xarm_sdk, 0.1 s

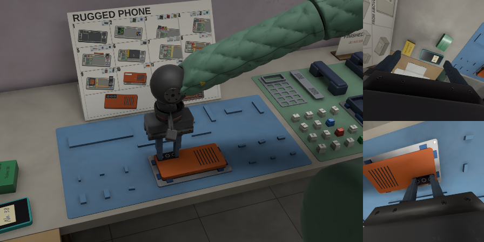R 685 -73 795, 0 0 -100, 17 99 0, 32. L 782 424 997, 0 0 -100, 0 -100 0, 110. Camera 34 266 1506, 67 -38 -64, -47 -88 4
right.set_servo_cartesian([685.2, -72.8, 794.5, 180.0, -0.1, 170.1])
right.set_gripper_position(249)
left.set_servo_cartesian([782.4, 423.8, 997.4, 180.0, 0.0, 0.0])
left.set_gripper_position(850)

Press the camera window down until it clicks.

right.set_servo_cartesian([684.5, -73.6, 777.4, 180.0, -0.1, 170.1])
left.set_servo_cartesian([783.3, 423.8, 997.4, 180.0, 0.1, 0.0])
